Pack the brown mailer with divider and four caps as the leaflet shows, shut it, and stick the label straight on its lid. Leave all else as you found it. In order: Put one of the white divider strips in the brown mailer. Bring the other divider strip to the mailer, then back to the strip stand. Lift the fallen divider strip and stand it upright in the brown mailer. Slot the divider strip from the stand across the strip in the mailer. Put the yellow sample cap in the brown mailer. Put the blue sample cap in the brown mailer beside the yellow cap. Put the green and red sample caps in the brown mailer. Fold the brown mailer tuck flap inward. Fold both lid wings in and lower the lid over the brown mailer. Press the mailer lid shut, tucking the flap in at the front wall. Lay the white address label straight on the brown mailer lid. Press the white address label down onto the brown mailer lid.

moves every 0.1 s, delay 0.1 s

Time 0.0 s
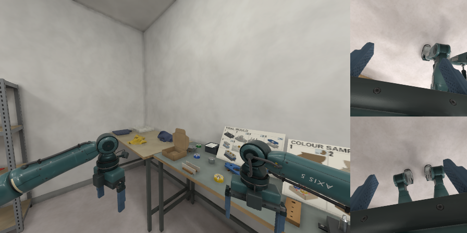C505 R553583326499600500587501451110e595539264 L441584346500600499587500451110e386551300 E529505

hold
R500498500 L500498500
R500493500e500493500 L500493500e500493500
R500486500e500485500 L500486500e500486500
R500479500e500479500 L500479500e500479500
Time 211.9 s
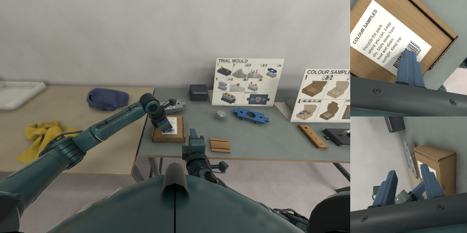C546 R516596323502534594499594466040e580608248 L492618344531594515542500409000e414580293 E500546

hold
L501501500
L501502500
L500503500
L500504500
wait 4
L500489500
L499477500499500500510
L494471498500500500500
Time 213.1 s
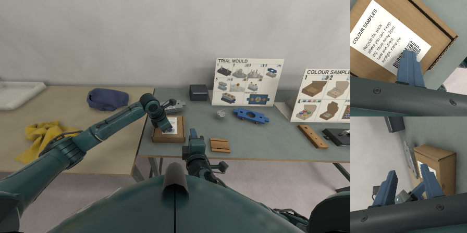C546 R516596323502534594499594466040e580608248 L492617344531594515542500409000e414580294 E500546

L487474495500500500526
L480477493
L476479492500500500525
L475481490
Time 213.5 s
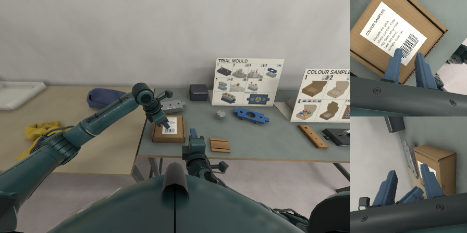C546 R516596323502534594499594466040e580608248 L487605342532594515542500409026e410576294 E500546

L474480490500500500525
L474481490
L476482491
L485489494
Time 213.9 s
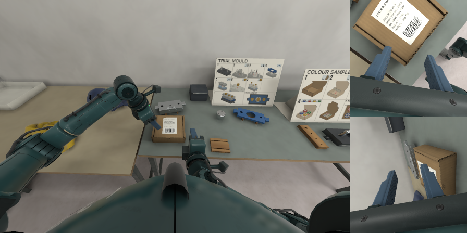C546 R516596323502534594499594466040e580608248 L476596338532594515542500409060e400572291 E500546

L494496498
hold
hold
hold
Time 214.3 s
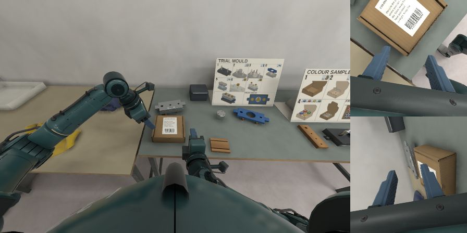C546 R516596323502534594499594466040e580608248 L472593336532594515542500409060e397571289 E500546

hold
hold
hold
hold
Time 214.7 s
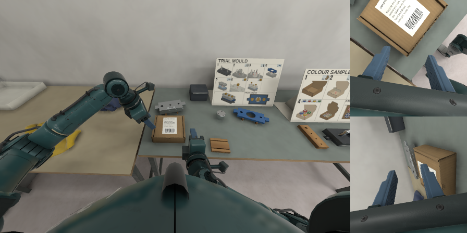C546 R516596323502534594499594466040e580608248 L472594336532594515542500409060e397571289 E500546

hold
hold
hold
hold
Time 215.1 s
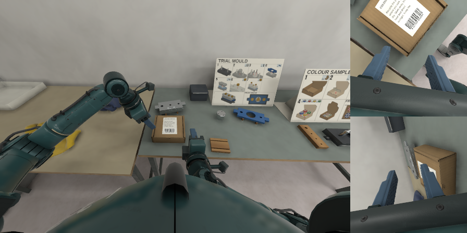C546 R516596323502534594499594466040e580608248 L472594336532594515542500409060e397571289 E500546

done
